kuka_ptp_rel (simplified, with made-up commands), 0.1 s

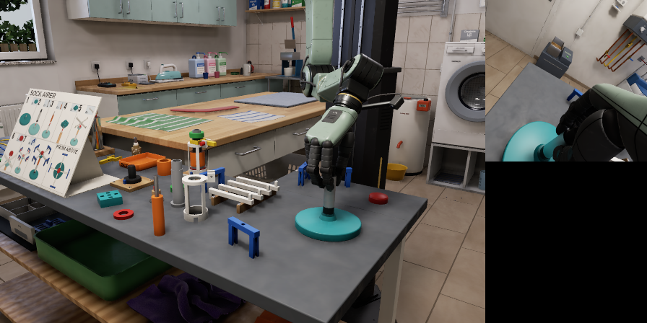R joints -68 0 104 -30 -83 55, 342 396 114, 0 1 -100, 98 19 0, 15, tips 20 37 148, 31 71 150, 8 72 149, -14 52 67. Torso joints 787. Base. Camera 906 1022 402, -46 -84 -28, -88 48 0

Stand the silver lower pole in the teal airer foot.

PTP_REL {A1 -1.31, A2 2.43, A3 -2.95, A4 -2.29, A5 -5.29, A6 7.96}
GRIP(0.5)
